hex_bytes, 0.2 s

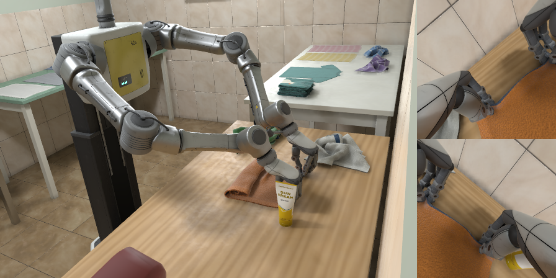R 198 664 948, -1 100 1, 92 1 -40, 0, tips 17 40 135, 25 55 136, 7 56 138, -11 51 132. L 287 664 1107, -1 100 1, -83 -2 56, 0, tips 17 -40 135, 26 -55 136, 7 -54 136, -12 -52 132. Base. Camera 686, -4 42 91, 100 9 0

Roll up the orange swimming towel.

8057B27467D0808801FFF80080080080080080080080080080080080080886774D8317ED803FFF800800800800800800800800800800800800800800800
